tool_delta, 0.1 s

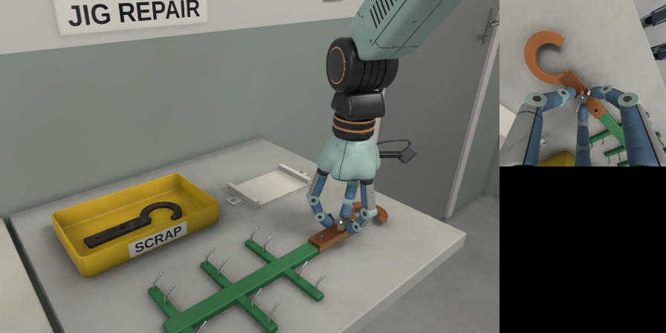R 152 368 548, 0 100 0, -47 0 -88, 28, tips 0 -21 146, 19 11 146, -19 11 146. Base. Camera 1225, 0 45 89, 100 0 0

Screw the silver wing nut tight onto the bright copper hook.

R500500502500500500491t500504500i496498500m504497500 B500500500
